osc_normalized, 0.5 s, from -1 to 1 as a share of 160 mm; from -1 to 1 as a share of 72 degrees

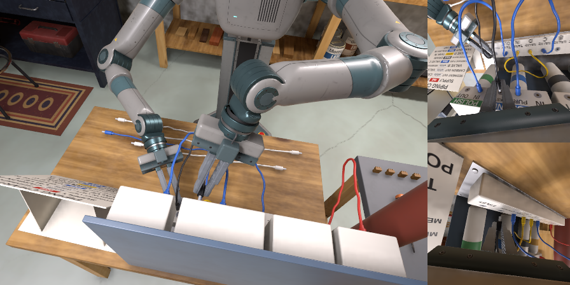R 732 -138 101, 79 52 -33, -55 83 0, 14. L 760 -58 293, 32 -26 -91, 1 96 -27, 13. Base. Camera 1005 -23 800, -59 -5 -80, -17 98 6

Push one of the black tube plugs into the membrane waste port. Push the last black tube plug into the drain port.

[0.007, 0.007, -0.003, 0.000, 0.000, 0.000, 0.99, 0.005, -0.001, -0.011, 0.000, 0.000, 0.000, 0.99, 0.000, 0.000, 0.000]
